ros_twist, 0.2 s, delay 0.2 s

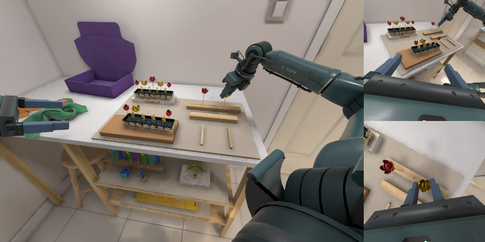R 464 -546 894, 46 -4 -89, -6 -100 1, 30. L 538 28 972, 7 -92 -38, -100 -7 0, 110. Base. Head -35 37. Camera 100 -50 1184, 65 -46 -60, -58 -82 0

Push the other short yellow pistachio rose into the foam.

right_twist: {linear: {x: 0.018, y: 0.116, z: 0.095}, angular: {x: 0.00, y: 0.00, z: -0.04}}
right_gripper: {position: 0.028}
left_twist: {linear: {x: 0.000, y: 0.000, z: 0.000}, angular: {x: 0.00, y: 0.00, z: 0.00}}
left_gripper: {position: 0.110}
cmd_vel: {linear: {x: 0.000, y: 0.000}, angular: {z: 0.00}}
head: {pan: 0.00, tilt: 0.00}
